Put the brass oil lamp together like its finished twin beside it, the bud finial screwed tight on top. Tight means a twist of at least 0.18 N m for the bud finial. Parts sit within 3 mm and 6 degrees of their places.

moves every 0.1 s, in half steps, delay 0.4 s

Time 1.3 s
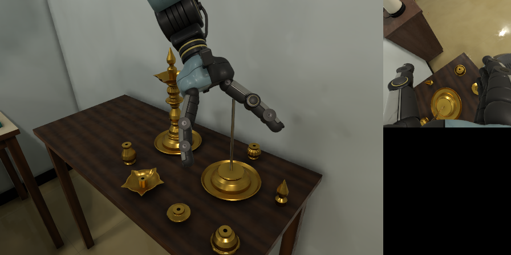C530 R516564358533573440405526480152t500408676i530590678m500590678r470590678e443421352

hold
R500496500
R500488500e500488500
R500476500e502476501
R500466500e502464501
R500456500e498458499
R500446500e493452495
R498450499e494454498
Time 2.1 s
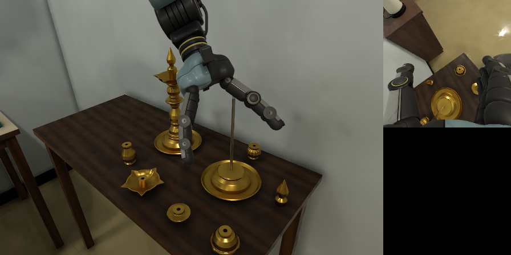C530 R516561358533573440405526480152t500408676i530590678m500590678r470590678e443419351

R498456499e498458499
R500462500e502460501
R500460500e502460501
R500458500e502460501
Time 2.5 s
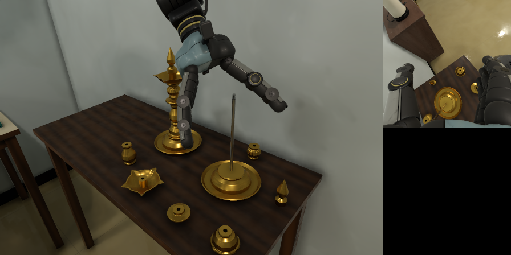C530 R516552358533573440405526480152t500408676i530590678m500590678r470590678e442411351

R500458500e500458500
R500458500e500458500
R500458500e500458500
R500460500e502460501
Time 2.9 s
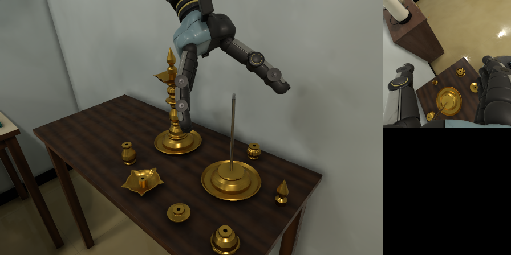C530 R516542358533573440405526480152t500408676i530590678m500590678r470590678e442400351

R500462500e501460503
R500460500e501460503
R500458500e500458500
R501458498e500458500
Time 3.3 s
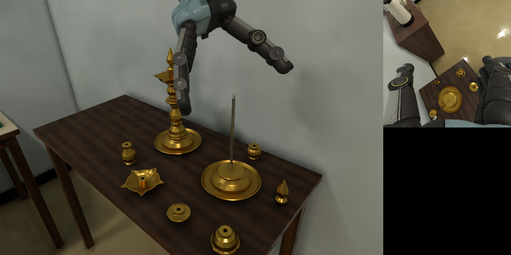C530 R516532358533573440405526480152t500408676i530590678m500590678r470590678e442391351

R501462498e502460501
R500468500e507464503
R500480500e507474505
R500492500e503488503
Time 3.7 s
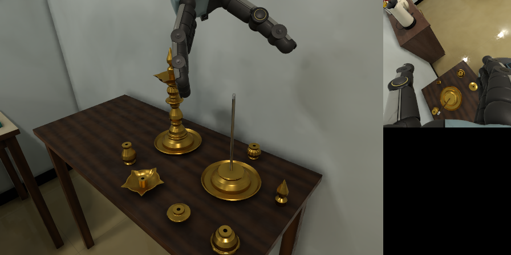C530 R516524358533573440405526480152t500408676i530590678m500590678r470590678e442382351

hold
hold
hold
hold
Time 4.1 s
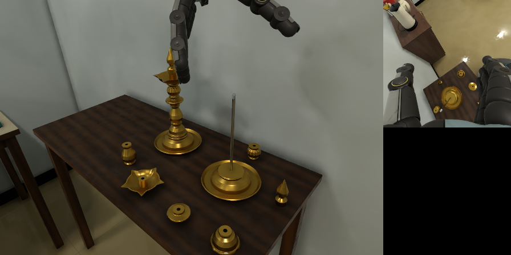C530 R516519358532573440405526480152t500408676i530590678m500590678r470590678e443376352

hold
Ri500506497r500506497
Ri500517492r500517492
Ri500522488r500522488
Ri500523487r500523487
Ri500518488r500518488
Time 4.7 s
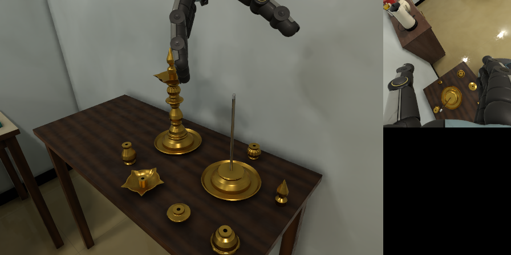C530 R516519358533573440405526480152t500408676i530591678m500590678r470591678e443376352

Ri500514489r500514489
hold
hold
R499506497504502500500t500502500m500499500
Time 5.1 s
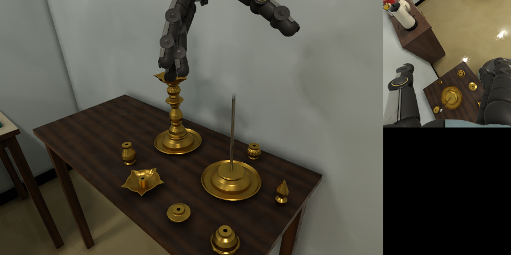C530 R516519358533573440405526480152t500407676i530614666m500590678r470614666e443376352

R498514495512504498500t500505500m500495500
R498528493525508497500t500508500m500492500
R498540488534514496500t500510500m500490500
R498548484543520495500t500511500m500490500
R500554485550524498500t500509500m500489500
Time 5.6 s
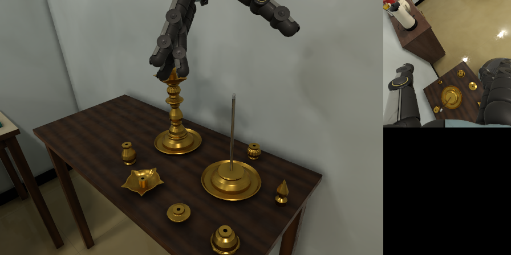C530 R516520358532573440405526481152t500408676i530621661m500590678r470621661e443376351

R501556486551530503500t500507499m500490499
R501556486547534506500t500506499m500490499
R503558486543538506500t500506499m500490499
R501562486539542509500t500507500m500489500
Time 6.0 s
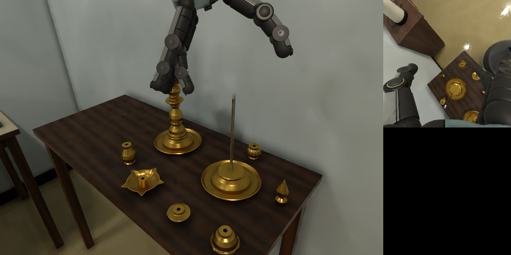C530 R515530356529586459405532501134t500420676i530621661m500577679r470621661e444374343

R498564484532546511500t500508500m500489500
R498566484527550508500t500509500m500488500
R495570485520552504500t500509500m500488500
R493570486514552501500t500509500m500488500
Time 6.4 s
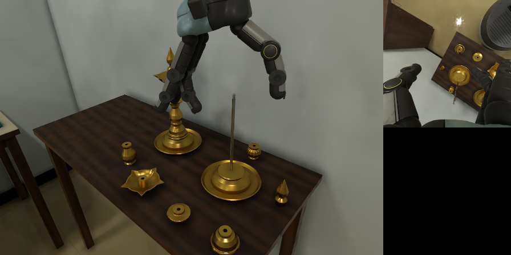C530 R515543354518597483410523536114t500427676i530621661m500565678r470621661e453378333

R492564488510548496500t500509500m500495500
R491556490508542490500t500509500m500495500
R490550494507536488500t500509500m500497500
R490542494505530487500t500509500
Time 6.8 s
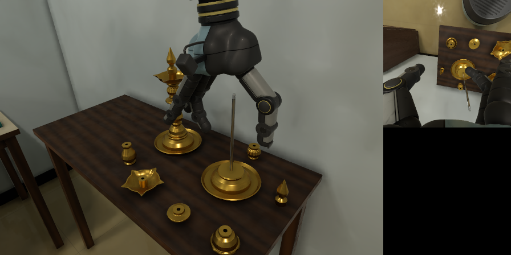C530 R514558351510599495430510570091t500436676i530621661m500551678r470621661e464386330

R492538493504526484500t500510500
R492536493504524484500t500504500i500503497m500492500r500503497
R491542494507526481500t500501500i500504496m500499500r500504496e505544590
R489554489515532474500t500502500
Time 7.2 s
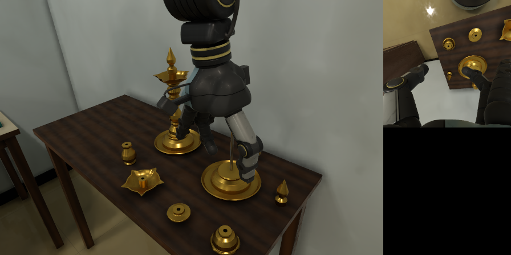C530 R512569349514599497453509588078t500444676i530621661m500545678r470621661e467391340

R489564485519532469500t500503500i500503497r500503497
R488568487520530467500e551598550
R489568485517524472500i500503497r500503497e562598516
R491562484511512483500i500503497r500503497e557586503
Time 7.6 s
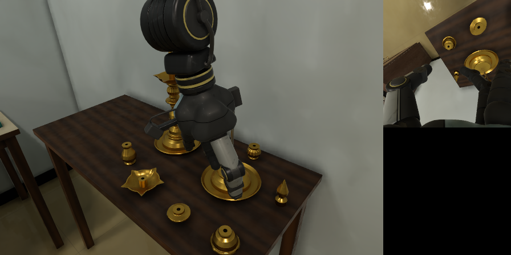C530 R511577348525597498473509596066t500451676i530620661m500541678r470620661e468398359

R495552491i500506494r500506494e540566503
R499538497
R501522498
R501508498
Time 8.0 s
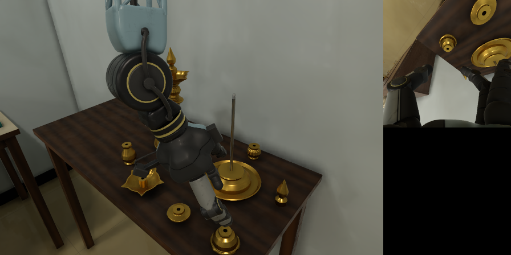C530 R509591345545589503496498600066t500454676i530618662m500543678r470618662e478417369

R500502500
hold
hold
R500510504
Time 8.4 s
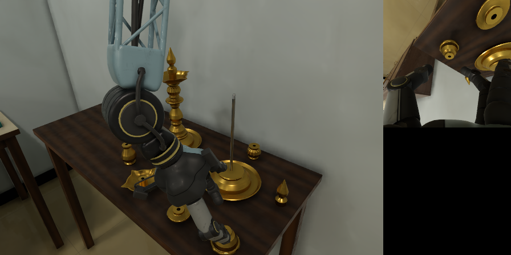C530 R509600344548588504497496600066t500454676i530619662m500543678r470619662e484428370

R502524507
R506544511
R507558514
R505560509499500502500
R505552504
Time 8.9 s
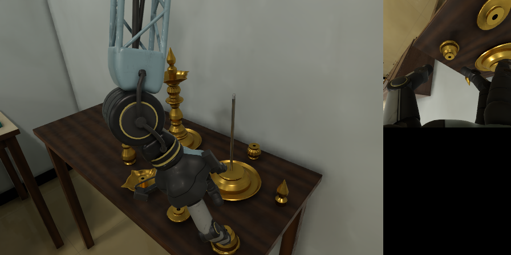C530 R509602344548588505497496600066t500454676i530619662m500543678r470619662e485430371

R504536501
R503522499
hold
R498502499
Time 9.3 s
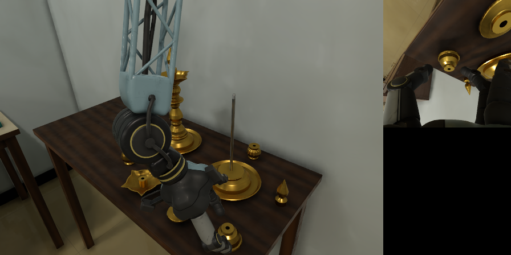C530 R511612346547588504497497600066t500454676i530619662m500543678r470619662e487440374

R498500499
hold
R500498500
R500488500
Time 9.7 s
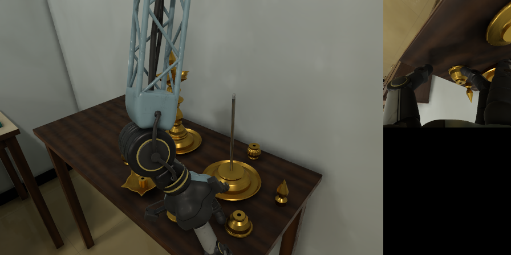C530 R511618346547588504497497600066t500454676i530619662m500543678r470619662e489446375

R500474500
R500452500
R503436503e479430487
R506436511e473430492
R511450522e472444500
